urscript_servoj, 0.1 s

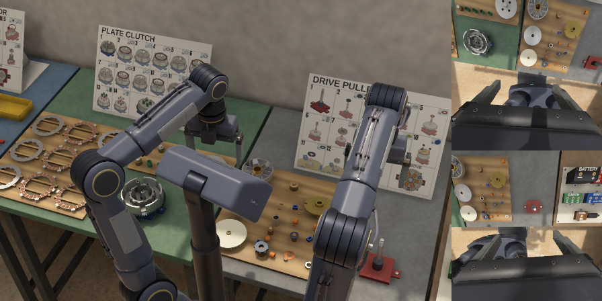R joints -90 15 -95 74 -5 105 -6, 359 -267 373, 0 0 -100, 0 -100 0, 110. L joints -36 10 0 77 -17 105 34, 358 112 357, 0 0 -100, 0 -100 0, 110. Torso joints 476. Base. Camera -664 -292 1432, 67 25 -70, 29 -96 -6
servoj([-1.5661, 0.2694, -1.6579, 1.2908, -0.0826, 1.8408, -0.1117]) # right
rq_move(0) # right
servoj([-0.6351, 0.1719, -0.0043, 1.3469, -0.2891, 1.8249, 0.5858]) # left
rq_move(0) # left
set_torso([0.476])
set_base([0.000, 0.000, 0.0000])

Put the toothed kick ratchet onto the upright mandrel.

servoj([-1.5692, 0.2711, -1.6588, 1.2914, -0.0821, 1.8410, -0.1101]) # right
servoj([-0.6336, 0.1700, -0.0052, 1.3480, -0.2889, 1.8246, 0.5839]) # left
set_base([0.012, 0.032, -0.0526])
